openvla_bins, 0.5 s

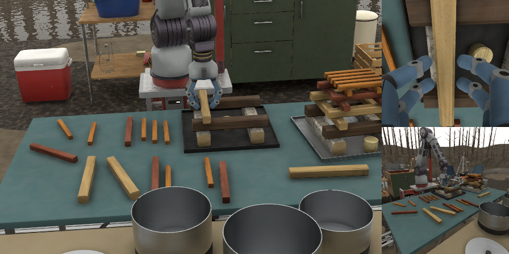R 44 -80 1782, 4 90 44, 100 -6 2, 33, tips 18 -25 146, 18 24 146, -18 24 146, -18 -24 146. Base. Camera 820, -4 -90 -44

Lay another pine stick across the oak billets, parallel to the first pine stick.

79 121 76 128 128 128 80 128 126 128 128 129 128 128 129 128 128 126 129 128 128 128
